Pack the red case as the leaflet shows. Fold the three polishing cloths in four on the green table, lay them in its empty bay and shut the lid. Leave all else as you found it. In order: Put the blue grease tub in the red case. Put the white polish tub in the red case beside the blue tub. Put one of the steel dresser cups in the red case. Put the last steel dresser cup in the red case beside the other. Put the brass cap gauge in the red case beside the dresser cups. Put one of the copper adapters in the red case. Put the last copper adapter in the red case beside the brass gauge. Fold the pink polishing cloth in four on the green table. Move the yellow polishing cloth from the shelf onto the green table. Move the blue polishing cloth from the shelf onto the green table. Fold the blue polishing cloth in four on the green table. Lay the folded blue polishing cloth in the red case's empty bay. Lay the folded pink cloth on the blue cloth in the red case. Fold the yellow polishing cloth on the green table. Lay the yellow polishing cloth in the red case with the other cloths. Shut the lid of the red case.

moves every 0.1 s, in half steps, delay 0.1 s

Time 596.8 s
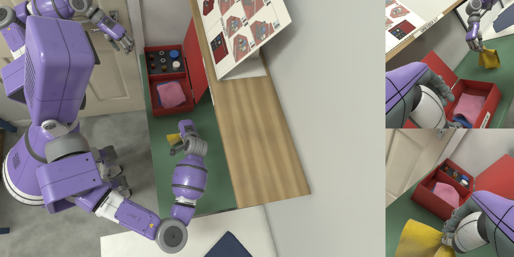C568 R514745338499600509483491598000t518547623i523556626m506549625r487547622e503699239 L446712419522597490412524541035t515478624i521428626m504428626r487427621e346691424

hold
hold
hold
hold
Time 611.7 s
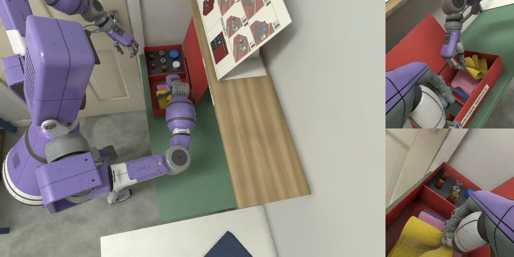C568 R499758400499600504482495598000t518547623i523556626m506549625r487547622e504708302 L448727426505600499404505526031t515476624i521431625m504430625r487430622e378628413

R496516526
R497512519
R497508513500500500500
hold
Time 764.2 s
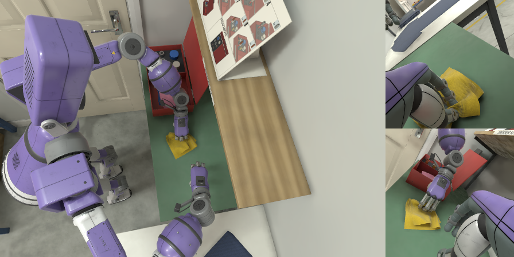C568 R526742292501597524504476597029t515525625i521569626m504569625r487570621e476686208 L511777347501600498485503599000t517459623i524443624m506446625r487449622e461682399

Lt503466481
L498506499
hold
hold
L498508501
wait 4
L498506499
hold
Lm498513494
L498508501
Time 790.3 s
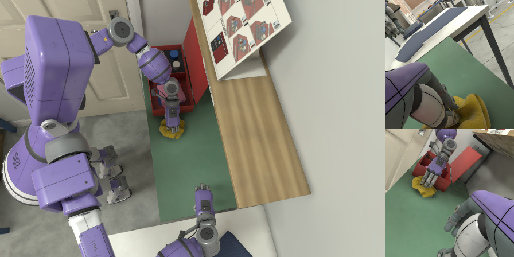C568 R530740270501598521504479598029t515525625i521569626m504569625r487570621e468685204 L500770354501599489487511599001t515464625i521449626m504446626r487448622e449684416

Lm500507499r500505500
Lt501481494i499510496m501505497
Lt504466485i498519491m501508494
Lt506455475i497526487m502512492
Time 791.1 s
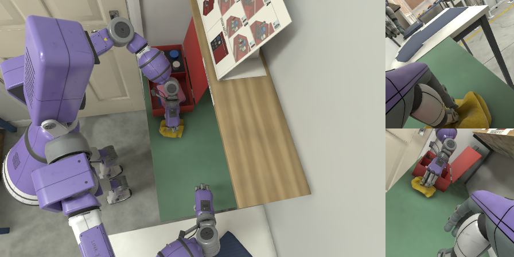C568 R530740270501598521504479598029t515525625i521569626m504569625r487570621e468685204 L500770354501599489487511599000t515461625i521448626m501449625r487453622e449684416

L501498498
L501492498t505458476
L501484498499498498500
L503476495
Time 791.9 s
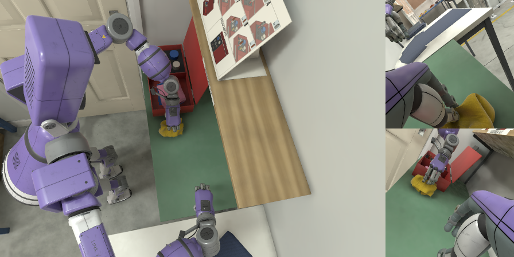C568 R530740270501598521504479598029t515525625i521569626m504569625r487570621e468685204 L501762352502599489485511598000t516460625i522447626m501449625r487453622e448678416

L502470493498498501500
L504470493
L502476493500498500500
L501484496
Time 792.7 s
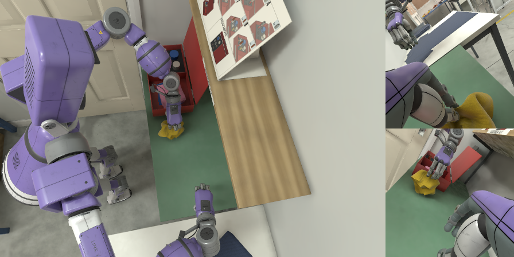C568 R530740270501598521504479598029t515525625i521569626m504569625r487570621e468685204 L502755350502599489484512598000t516460625i522447626m501449625r487453622e448673416

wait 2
L501492498500498500500
L504484493498496501500
L507474488498496499500
L508464483496496499500
L510458481496494499500
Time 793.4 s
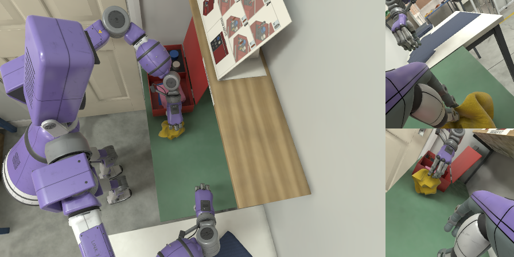C568 R530740270501598521504479598029t515525625i521569626m504569625r487570621e468685204 L503750348503599487481513597000t516460625i522447626m501449625r487453622e448670416

L511456480496494499500
L511456480496494499500
L513454480496492499500
L511458479496492499500
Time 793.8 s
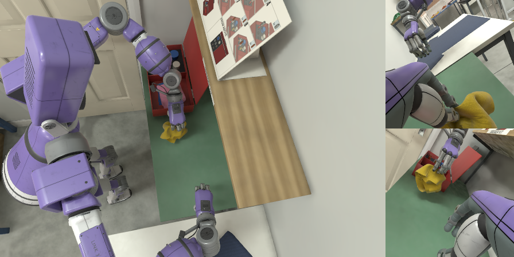C568 R530740270501598521504479598029t515525625i521569626m504569625r487570621e468685204 L505741344504599484477516596000t516460625i522447626m501449625r487453622e447665414

L512458474494490500500
L511460472494490500500
L513460470495488497500
L513462470495488497500
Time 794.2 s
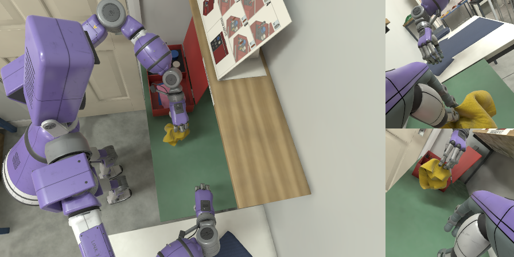C568 R530740270501598521504479598029t515525625i521569626m504569625r487570621e468685204 L508732338506598481470520593000t516460625i522447626m501449625r487453622e447659412

L513462470493488498500
L513464470493488498500
L511464470495488497500
L511464470495488497500
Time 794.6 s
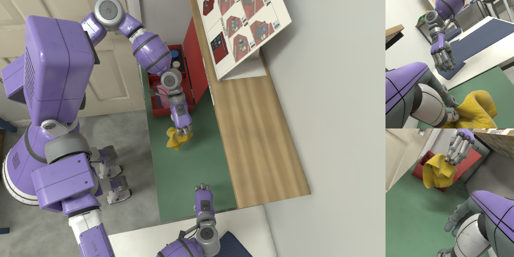C568 R530740270501598521504479598029t515525625i521569626m504569625r487570621e468685204 L511724331510597478462524589000t516460625i522447626m501449625r487453622e448654408

L509468473495488497500
L509474479496490499500
L505484488
L502494493
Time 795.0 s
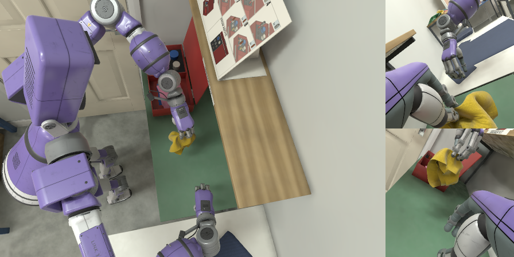C568 R530740270501598521504479598029t515525625i521569626m504569625r487570621e468685204 L513718326513596476456527585000t516460625i522447626m501449625r487453622e448649405

hold
L500498500
hold
hold
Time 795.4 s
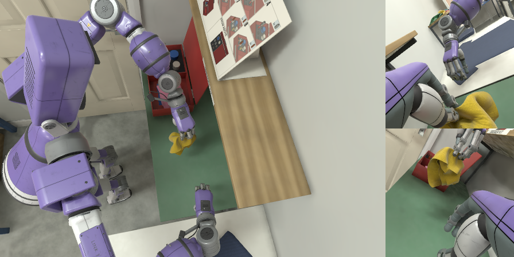C568 R530740270501598521504479598029t515525625i521569626m504569625r487570621e468685204 L513717326513596476456527585000t516460625i522447626m501449625r487453622e448649405

hold
hold
hold
hold
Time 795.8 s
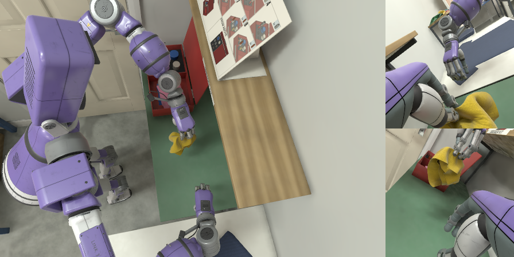C568 R530740270501598521504479598029t515525625i521569626m504569625r487570621e468685204 L513717326513596476456527585000t516460625i522447626m501449625r487453622e448649405

hold
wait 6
Re500490500 Le500500500
hold
Re502486501 Le500502500
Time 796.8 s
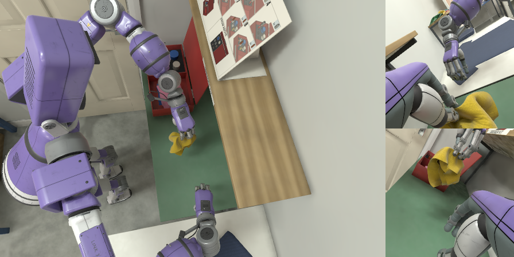C568 R530740270500598521504479598029t515525625i521569626m504569625r487570621e468683204 L513717326513596476456527585000t516460625i522447626m501449625r487453622e448649405

hold
Re502488501 Le500500500
hold
Re501486504
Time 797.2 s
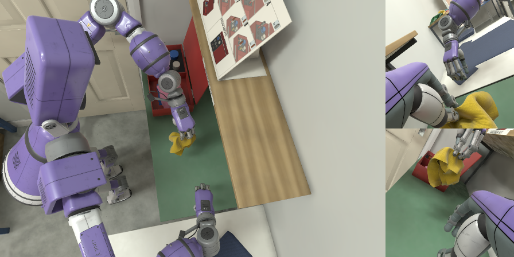C568 R530740270501598521504479598029t515525625i521569626m504569625r487570621e469681204 L513717326513596476456527585000t516460625i522447626m501449625r487453622e448649405

hold
Re501484504
L500502500
R500500500e503482503
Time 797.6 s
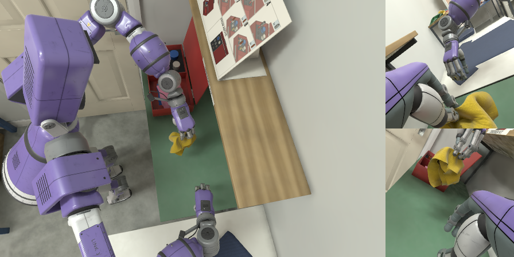C568 R530740270501598521504479598029t515525625i521569626m504569625r487570621e469678204 L513717326513596476456527585000t516460625i522447626m501449625r487453622e448649405

Re503472505
hold
Re506476507
Re506466509
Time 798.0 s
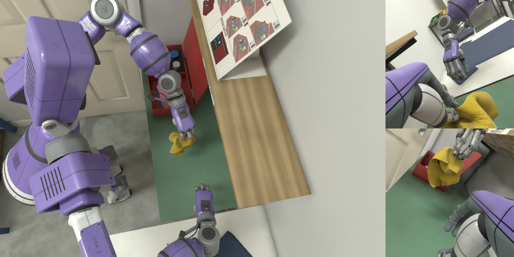C568 R530740270501598521504479598029t515525625i521569626m504569625r487570621e470673206 L513717326512596476456527585000t516460625i522447626m501449625r487453622e448649405

Re509464512
Re509468512
R500500500500502500500t500496500i500504500m500504500r500504500e507472511
R499502502501506502500t500495500i500505500m500505500r500505500e504482507 L502502501
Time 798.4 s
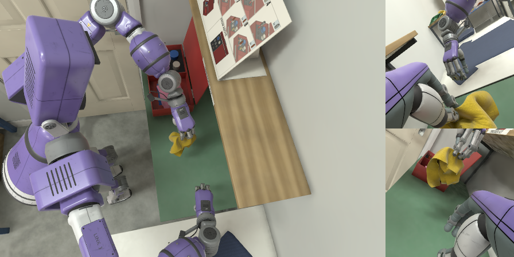C568 R530740270501598521504479598029t515524625i521569626m504569625r487570621e472666208 L513717326513596476456527585000t516460625i522447626m501449625r487453622e448649405

R498504507502510506500 L505504505
R499506511503514510500 L506506509
R499506513501520512500 L509508512
R498508515502522514500 L509510512
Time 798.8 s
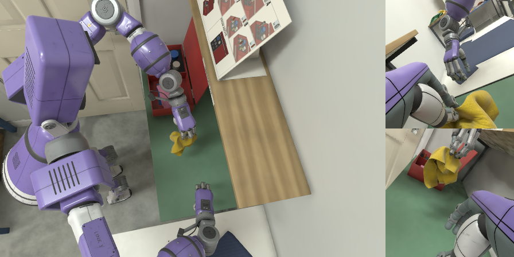C568 R530741272497598522516479596039t515520625i521574626m504574625r487575621e473665209 L514719327512596476456527585000t516460625i522447626m501449625r487453622e448651406

R498508517502522514500 L509508512
R500508516504522514500 L509508512
R500508515504524515500 L511508512500498500500
R500508515502522514500 L511508512
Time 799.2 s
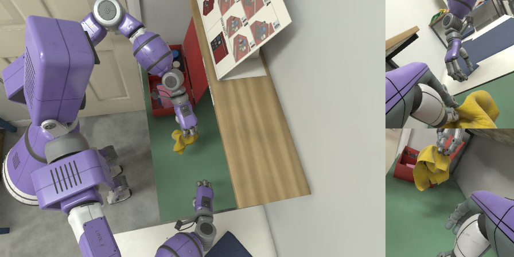C568 R529742275491596525532479592039t515520625i521574626m504574625r487575621e474664210 L516720330513596476456528585000t516460625i522447626m501449625r487453622e449654407

R498506515502522514500 L511508512
R498506515502522514500 L509510512
R498508515502524514500 L509510512
R498508515504524514500 L511508512
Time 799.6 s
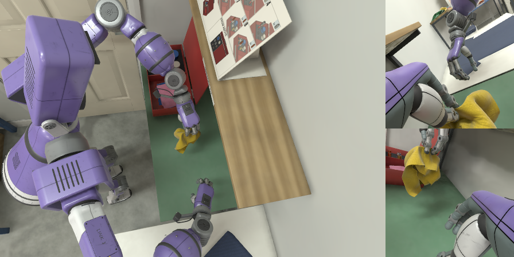C568 R529744279484594529552483584039t515520625i521574626m504574625r487575621e475663211 L519722332513596476455528585000t516460625i522447626m501449625r487453622e449656407

R500508515504522514500 L511508512
R498510515502522514500 L509510512
R498508515502522514500 L509510512
R498508515502522514500 L509508512
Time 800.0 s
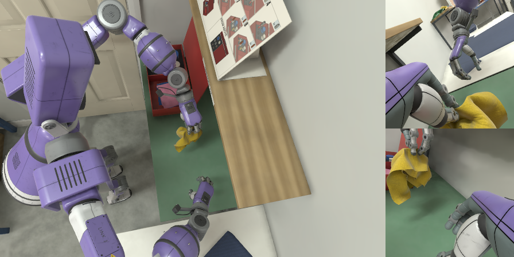C568 R528746282480592533565488575039t515520625i521574626m504574625r487575621e476661212 L521724335513596476455528585000t516460625i522447626m501449625r487453622e450659408

R498508515502522514500 L511508512
R498508515504522514500 L511508512
R498508515504522514500 L509508512
R498508515502522514500 L509508512
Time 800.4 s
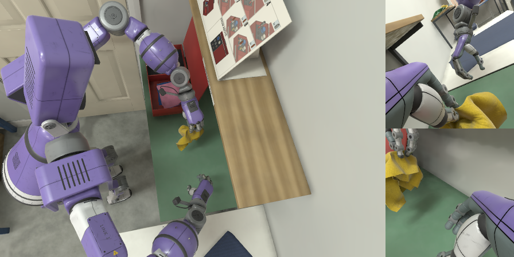C568 R527747286476589538578494563039t515520625i521574626m504574625r487575621e478660214 L523726337513596476455528585000t516460625i522447626m501449625r487453622e451661409

R499506513501518512500 L509508510
R498504509502512508500 L506506507
R499502504501508504500 L503504503
hold
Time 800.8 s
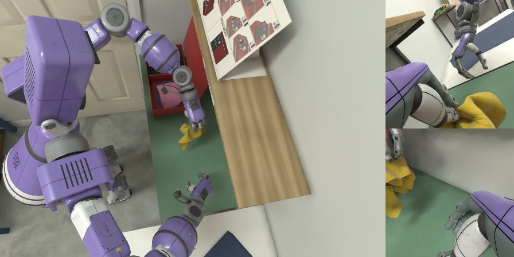C568 R527749288474587542585499553039t515520625i521574626m504574625r487575621e480659215 L525727339513596476455528585000t516460625i522447626m501449625r487453622e451663409

hold
hold
hold
hold
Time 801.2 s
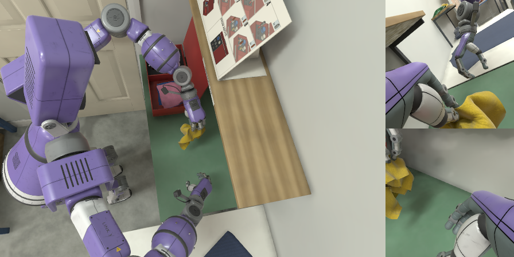C568 R527749288474587542585500552039t515520625i521574626m504574625r487575621e480659215 L525728339513596476455528585000t516460625i522447626m501449625r487453622e451663409

hold
hold
hold
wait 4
R497502505501502502500
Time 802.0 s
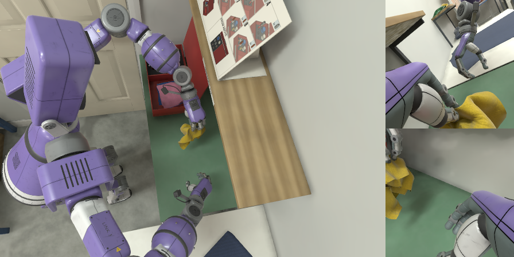C568 R527749288474587543585500552039t515520625i521574626m504574625r487575621e480659215 L525728339513596476455528585000t516460625i522447626m501449625r487453622e451663409

R495504512502504501500
R492508519504508501500
R490512525505510503500
R485514531505512503500
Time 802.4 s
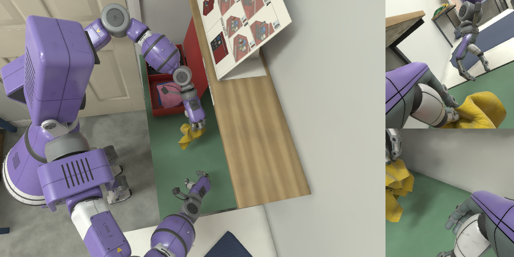C568 R526750292475585546588500548039t515520625i521574626m504574625r487575621e481662215 L525728339513596476455528585000t516460625i522447626m501449625r487453622e451663409

R486514533505512503500
R486512533505512503500
R486512533507512502500
R486514533507512502500
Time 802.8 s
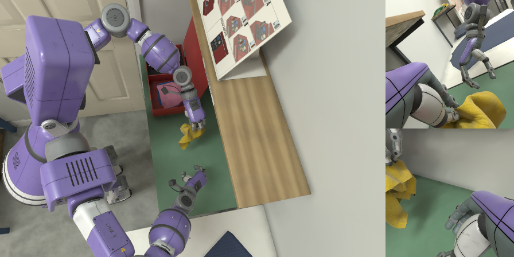C568 R523753300478583552592500540039t515520625i521574626m504574625r487575621e482667215 L525728339513596476455527585000t516460625i522447626m501449625r487453622e451663409

R487512528505510503500
R489510521502508501500
R493506514502506501500
R498502507
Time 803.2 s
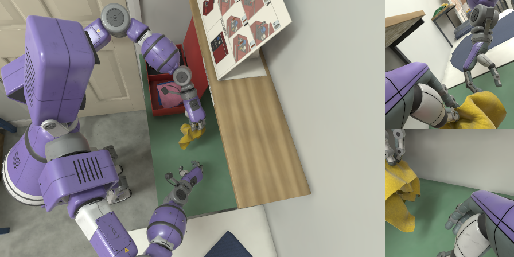C568 R521755305480581555594500534039t515520625i521574626m504574625r487575621e484672215 L525728339513596476455527585000t516460625i522447626m501449625r487453622e451663409

hold
R500500500
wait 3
R497500505501502498500
R496502509503506495500e499516496
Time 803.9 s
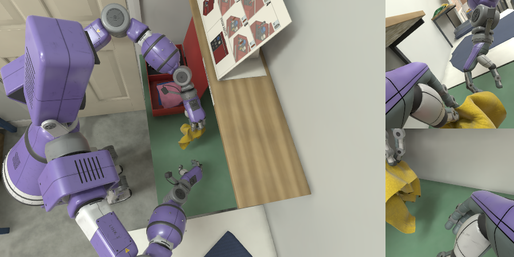C568 R520755305481581556594500533039t515520625i521574626m504574625r487575621e484673214 L525728339513596476455528585000t516460625i522447626m501449625r487453622e451663409

R494502516504512493500e501526498
R493502520504516491500e500538494
R491504521503518489500e504536501 Le502500499
R491504521505518488500
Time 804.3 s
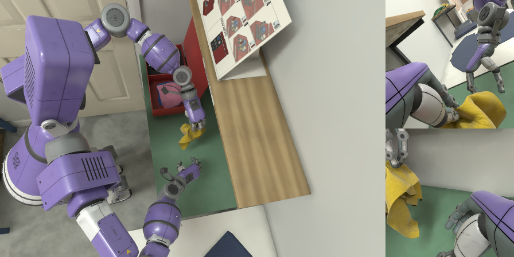C568 R519756309492580559597493523039t515520625i521574626m504574625r487575621e484680214 L525728339513596476455527585000t516460625i522447626m501449625r487453622e451663409

R492502525505518486500 L500498500
R491502527505518488500
R491502527506516490500
R492502527504512491500
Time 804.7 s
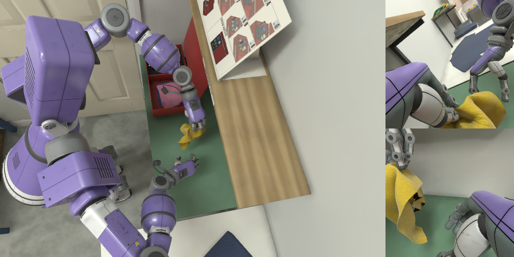C568 R518756315507578562598484509039t515520625i521574626m504574625r487575621e491682220 L525727339513596476455527585000t516460625i522447626m501449625r487453622e451663409

R493500529
R494500526501502498500
R496502526
R496500526
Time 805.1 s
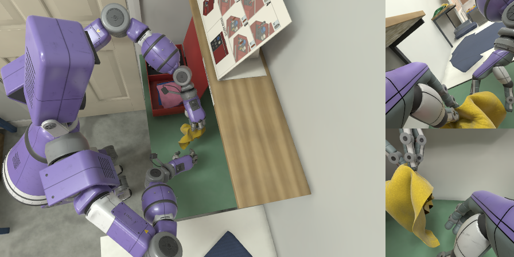C568 R517756321511577563598481506039t515520625i521574626m504574625r487575621e498683229 L525727339513596476455527585000t516460625i522447626m501449625r487453622e451663409

R496500526
R496500524
R496500517
R499500513
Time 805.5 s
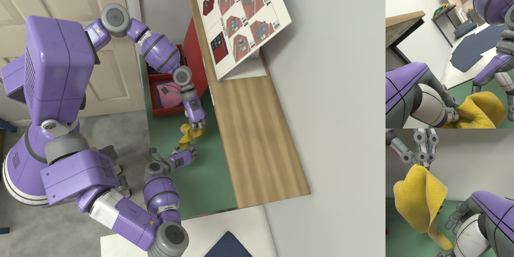C568 R517756326511577563598481506039t515520625i521574626m504574625r487575621e502683234 L525727339513596476455527585000t516460625i522447626m501449625r487453622e451663409

R500500506
hold
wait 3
Rt500507500i500494500m500495500r500495500
hold
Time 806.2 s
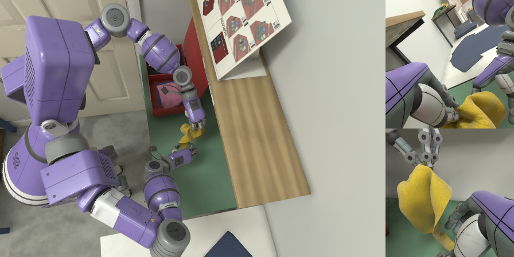C568 R517756326511577563598481506036t515521625i521573626m504573625r487573621e503683235 L525727339513596476455528585000t516460625i522447626m501449625r487453622e451663409

Rt500507500i500494500m500495500r500496500
Rt500505500i500494500m500495500r500496500
Rt500505500i500494500m500495500r500496500
Rt500505500i500494500m500495500r500496500
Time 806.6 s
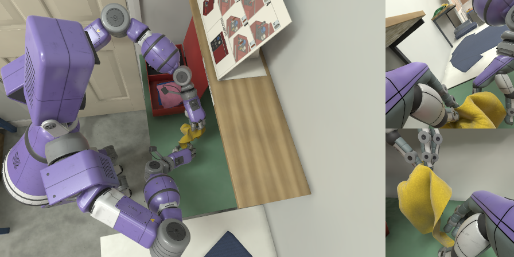C568 R517756326511577563598481506020t515529625i521564626m504566626r487567621e503683235 L525727339513596476455528585000t516460625i522447626m501449625r487453622e451663409

Rt500505500i500494500m500494500r500496500
Rt500505500i500494500m500494500r500496500
Rt500505500i500493500m500494500r500496500
Rt500505500i500493500m500494500r500496500
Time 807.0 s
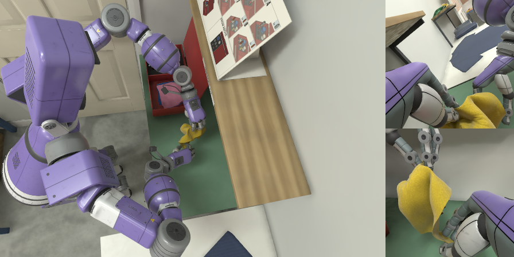C568 R517756326511577563598481506009t515535625i521558626m504559626r487563621e503683235 L525727339513596476455528585000t516460625i522447626m501449625r487453622e451663409

Rt500505500i500493500m500494500r500496500
Rt500506499i500492498m500494499r500496500
Rt500506500m500494500r500495500
Rm500494500r500495500
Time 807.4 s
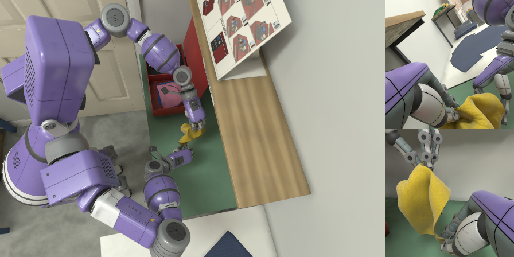C568 R517756326511577563598481506000t515538625i522550626m504553626r487558621e503683235 L525727339513596476455528585000t516460625i522447626m501449625r487453622e451663409

Rt501504499m500499500r500495500
Rt503520493i498489496m501495497r500492500
Rt505535483i497481491m501491494
Rt507544475i496476487m501488493
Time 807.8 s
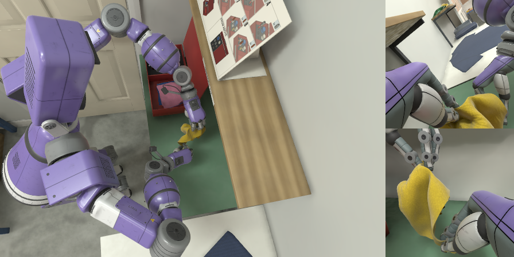C568 R517756326511577563598481506000t514539625i521548625m504549625r487550622e503683235 L525727339513596476455528585000t516460625i522447626m501449625r487453622e451663409

hold
hold
hold
hold
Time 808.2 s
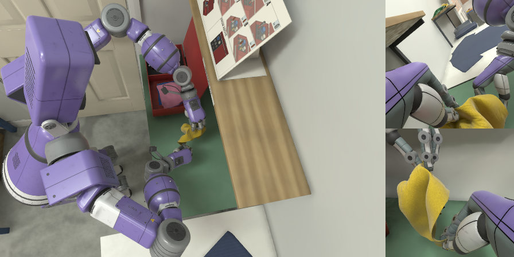C568 R517756326511577563598481507000t513542625i522547625m506549625r487547621e503683235 L525727339513596476455528585000t516460625i522447626m501449625r487453622e451663409

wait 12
R499494496 L498502501
R500488494499498502500
R505480486497496503500 L497504503
R505472480495496503500 L495506503
R505466478495496503500 L493508504500498500500
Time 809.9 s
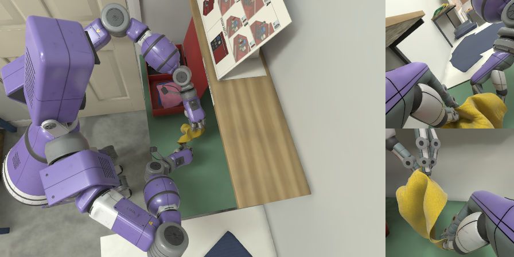C568 R517753324509578561598482509000t513542624i522547625m506549625r487547621e499679230 L524728340513596476455528585000t516460625i522447626m501449625r487453622e451663410

R505464478495494503500 L491508504
R506464476493494506500 L491508506502498499500
R506464476493494506500 L493510506
R507466478493494504500e464478466 L493508506501498502500
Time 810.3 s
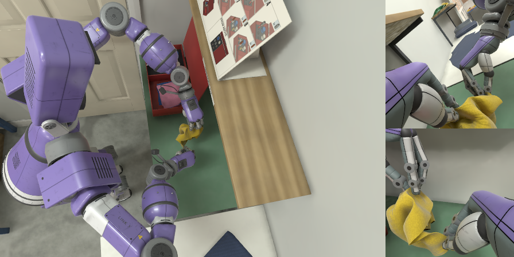C568 R518745319504581558598486513000t513543624i522547625m506550625r487547621e491675220 L522730341513596477454527585000t516460625i522447626m501449625r487453622e450663411

R507466478495494503500e466478472 L493508506
R505468480495496505500e465488470 L493506504
R506470482495496505500e468490473 L495508503502500499500
R502476485495496503500 L495508503
